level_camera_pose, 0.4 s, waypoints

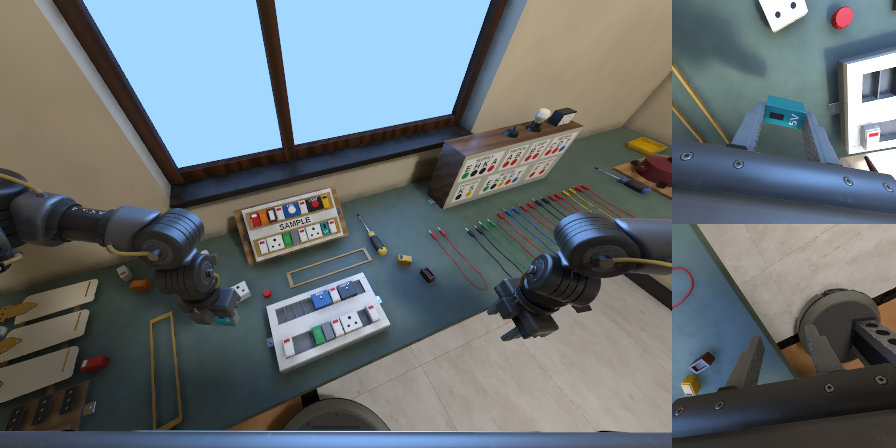R 386 585 212, 0 100 0, 11 0 -99, 50. L -273 601 232, 0 100 0, 100 0 -9, 43. Base. Head 0 48. Camera 706, 0 74 67, 100 0 0
R597646303500600500511500401050 L432650308500600500600500491043 B500500500 E500500

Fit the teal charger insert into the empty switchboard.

R597646303500600500509500400050 L467650313501600500586500449039
